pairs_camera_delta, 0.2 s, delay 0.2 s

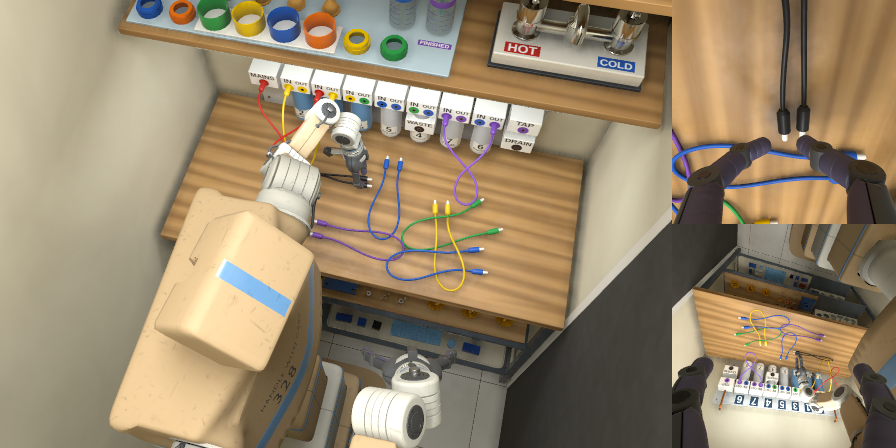R 127 226 1089, 7 -6 100, -100 -1 7, 126, tips 0 -74 146, 0 74 147. L 76 -135 1797, 21 45 87, 18 -89 42, 23, tips 0 20 146, 0 -20 146. Base. Camera 1622, -6 -43 -90

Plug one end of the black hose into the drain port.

R: position x=+0 y=+0 z=+0 thumb thumb_x=+0 thumb_y=+0 thumb_z=+0 | L: position x=+0 y=+0 z=+0 rotation rx=+0.1 ry=-0.3 rz=+0.1 grip=+1 thumb thumb_x=+0 thumb_y=+0 thumb_z=+0 index index_x=+0 index_y=+1 index_z=+0 | base forward=+0 left=+0 turn_left=+0.0
